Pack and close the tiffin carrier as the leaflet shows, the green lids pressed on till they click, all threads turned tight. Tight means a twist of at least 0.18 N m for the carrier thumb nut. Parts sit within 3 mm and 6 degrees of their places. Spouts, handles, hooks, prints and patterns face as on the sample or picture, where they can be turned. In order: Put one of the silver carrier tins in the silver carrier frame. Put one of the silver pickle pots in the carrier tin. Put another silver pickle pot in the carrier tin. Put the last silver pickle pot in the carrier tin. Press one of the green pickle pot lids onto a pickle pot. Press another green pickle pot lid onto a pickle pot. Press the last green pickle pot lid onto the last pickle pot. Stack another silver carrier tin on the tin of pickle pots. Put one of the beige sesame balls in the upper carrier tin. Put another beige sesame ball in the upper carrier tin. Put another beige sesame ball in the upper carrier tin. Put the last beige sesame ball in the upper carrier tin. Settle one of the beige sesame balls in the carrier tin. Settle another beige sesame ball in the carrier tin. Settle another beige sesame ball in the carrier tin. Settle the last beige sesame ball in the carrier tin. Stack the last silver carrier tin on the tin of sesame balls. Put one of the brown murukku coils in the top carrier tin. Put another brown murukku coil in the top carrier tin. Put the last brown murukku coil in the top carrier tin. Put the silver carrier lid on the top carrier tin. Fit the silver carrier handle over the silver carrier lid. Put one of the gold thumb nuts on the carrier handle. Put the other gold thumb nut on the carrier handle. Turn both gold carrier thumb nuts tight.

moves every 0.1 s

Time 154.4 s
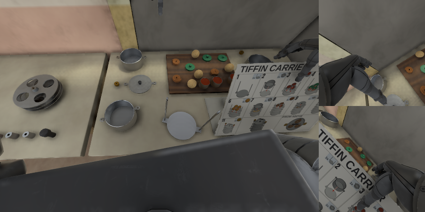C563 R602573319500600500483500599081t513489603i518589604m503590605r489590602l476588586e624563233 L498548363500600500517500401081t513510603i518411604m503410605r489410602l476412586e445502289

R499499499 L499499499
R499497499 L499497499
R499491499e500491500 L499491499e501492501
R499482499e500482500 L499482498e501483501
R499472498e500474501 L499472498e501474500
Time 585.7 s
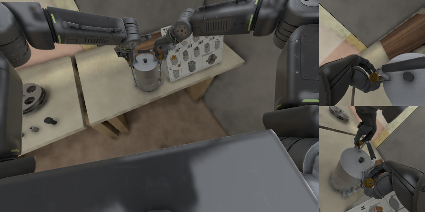C563 R502606371500600500420500560025t512520604i520558605m506558605r492534552l482533548e578538316 L463606367500600500563500422025t513480604i520442605m505442605r492466552l483468546e424534300

Rr500500502 L499500498l500500503
Rl501500501 Lr500500502l500500502
Rl501500501
Ri500499500r500500502 Lt500499500i500501500m500501500l500500501
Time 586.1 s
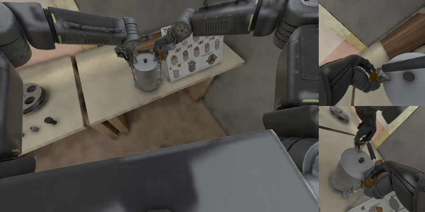C563 R502606372500600500420500560026t512520604i520558605m506559605r492534554l482533549e578538317 L463606367500600500563500422025t513480604i520442605m505442605r492466555l482467549e424534300

Rt500504500i500495500m500496500l500500501 Lt500495500i500505500m500505500l500500501
R499499498500501500500 L499499498500501500500
R499499498500506500500t500504500i500495500m500496500 L500499498500506500500t499495500i500505500m500505500
R499499499500512500500t500501500i500498500m499500500 L500500498500512500500t500495499i499502499m500502499
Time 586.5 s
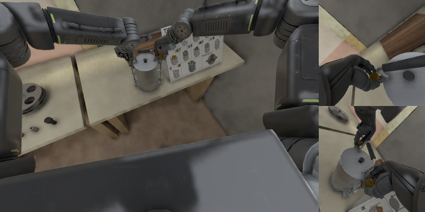C563 R501606371500600500422500562021t512522605i520555606m506556605r492534555l482533550e578537316 L463606366500600500561500421020t513477605i520445606m505445606r492466555l482467550e423534300

R500500498500526499500t501509498i499495499m499497499r500500499l500500499e494494501 L500500499500526500500t501487496i499506498m500506497r500500498l500499498e482497493
R500500498500541499500t502518495i498491497m499493497r500500497l500500498 L499500499500541500500t502479492i498510496m500510495l501500498
R500499498500556499500t503522492i498489496m500491496l501500498 L499499499500556500500t501484495i499508498m500508497r500500498
R499499499501567500500t504519493i498488495m500491496l501500498 L499499498500566499500t500485495r500500498l501500498e459503481
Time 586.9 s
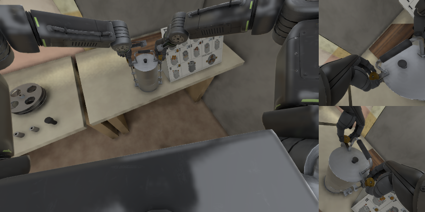C563 R502607371501600498453502588017t510525604i520555606m505555604r492534553l482533548e576535317 L463607367500600499523499403018t514476604i520446605m505445605r492466553l483467548e416534298

R499498500502572500500t505520493i498485495m500489496r500500498l501501498 L499499498501571499500t499483495i499508498m500508497r500500498
R499498500502571500500r500500498e451498511 L499499498501570499500t500481493i499510497m500510496r500500498l500500498
R499498499502566500500t506520493i497487496m500490497r500500498l500500498e445495509 L499499499502566499500t500480493r500500498l500500498
R500498499502550500500t506521493i497488496m500491497r500500498l500500498 L499498500503550498500t500481493m500511495r500500498
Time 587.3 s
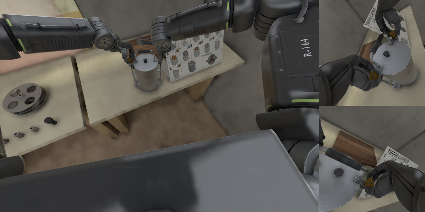C563 R502607371499600499523501597017t510524604i520553605m505553605r492534551l483533546e564534320 L463607366499600498453498412017t514475604i520446605m505445605r492466551l482467546e406536293

R500498498502531499500 L500498500503531498500r500500498l500500498
R500498499501515499500t507522492r499500498l500500498
Lr499499498l500499499
hold
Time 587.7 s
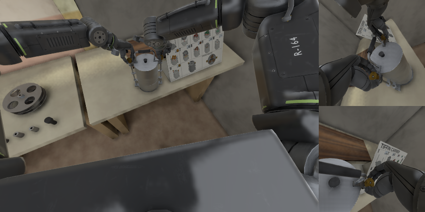C563 R502606371500600500541500591017t511524604i520554605m505553605r491534548l482533544e557533321 L463606366500600500437500422017t514475604i520446605m505445605r492466549l482467544e403541292

Rt506521493r500501499l500501499
hold
Rt505518494i499490497m500493497 L500499499500499500500t499483494i498508497m500509497r500499499l500499499
R499499499500494500500t502508498i499496499m500497499e502497499 L500499499500494500500t500493498i499503499m500504499
R499499499500485500500t500499500i500501500m500501500r500499501l500499500 L500499499500485500500t500501500i500499500m500499500r500501500l500501500
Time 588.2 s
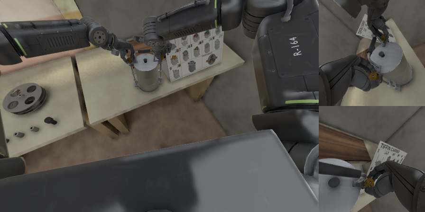C563 R502606372500600500541500591018t511524604i520554606m505554605r492535548l482534543e557533321 L463606367500600500438500421018t514476604i520446605m505445605r491464547l482465543e404541292

R499499499500470500500t500499500m500501500 L500499499499471500500t500501500r500501501l500501501e509485503
R500499499499455500500t500499500i500502500m500502500 L500499498499456500500t500501500i500498500m500498500
R500499498499443500500t500498500i500502500m500502500e541502493 L500500498500443500500t500501500i500498500m500498500
R501499498499433500500t500498500i500503500m500502500e544503491 L500499499501433500500t501502500i500498500
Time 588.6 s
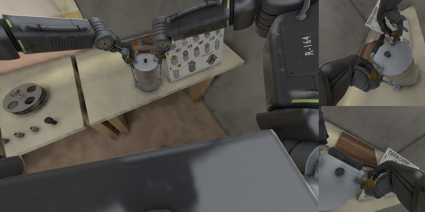C563 R501606372500600499504501600023t511521604i520556606m505556605r492534549l482533543e565532319 L463607366500600498471498404023t514477604i521443605m505442605r491466548l482466544e407536293

R501499498500429501500 L500498500502429500500i500499500m500499499
R501499498500430501500r500500501l501500501 L500498501502430500500t500501500
R501498500501436502500t501500500m500501500r500500503 L501498500502434501500t500501500m500501500r500500501l501500501e549501521
R500497501502453503500 L501499499501451501500t499501500m500501500r500500503l501501502
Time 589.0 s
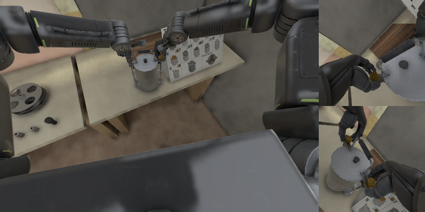C563 R502607371502600498437503578026t511520604i520558606m505559605r492534550l482533544e575535317 L462607367501600499541499409025t514479604i521442605m505441605r491466549l482466544e418534298

R499497501502472503500l500500501 Li499500500
Rr500500502l500499502 Lr500500503l500501502
Rl500499504
Rr500500502 L498499498500498500500t499500500r500501502l500500501
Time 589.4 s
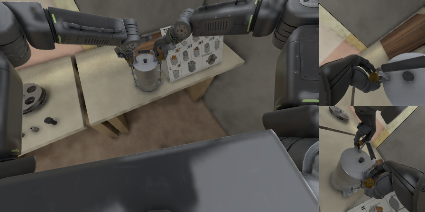C563 R501606371500600500420500560026t512520604i520558606m505558605r492534552l482532546e578538317 L463606367500600500563500422026t513480604i520442605m505442605r492466552l482467547e424534300

Rr500500502 Lm500499501r500501502l501500501
Lr500500502l501500501
Rt501502500i500497500m500498500r500500502l500501502 Lt500498500i500503500m500501500r500500502l500500503
Rt501505500i500494500m500495500 L500499498500501500500t500495500i500505500m500505500
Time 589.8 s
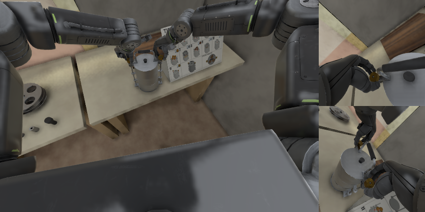C563 R501606371500600500420500560025t512520604i520557606m505558605r492534555l482533549e578538317 L462606367500600500563500423024t513479604i520443605m505442605r492466555l482468549e424534300

R499499498500502500500 L499499498500503500500i500505500
R499499498501508500500t500502500i500499500m500499500 L499499498500508500500t500501500i500504500m500505500
R499500498500516500500t501508498i499497498m500498498r500500499l500500499 L499499499500516500500t500493498i499504498m500502498
R499500497500531499500t502515495i499493497m500495497r500500497l500500498e493493501 L499500499500531500500t501484495i499508497m500505497r500500498l501499498
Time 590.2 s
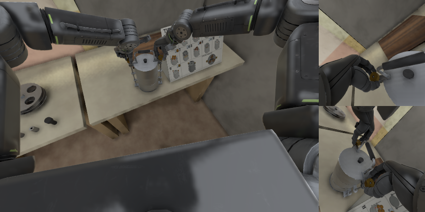C563 R501607371500600500426500567020t512522604i520554605m505555605r492534555l482533550e577537317 L462606366500600500556500417020t513478604i520445605m505446605r492466555l482467550e422534300

R500500498500546499500t502520494i498491497m500492497l501500498 L500499498500546500500t502477492i498511496m499508496e468500487
R499499499500559499500m500492497l501500498 L500499498500560500500t501485496i499507498m500505498r500500497
R499498500501569500500t503518494i498490497m499490496r500500498l501501498 L500499498500569500500t501485496i499508498l501500498e461503481
R499498500502572500500m499489496r500500498 L499499498500571499500t501483495i499510497m500506498r500500498
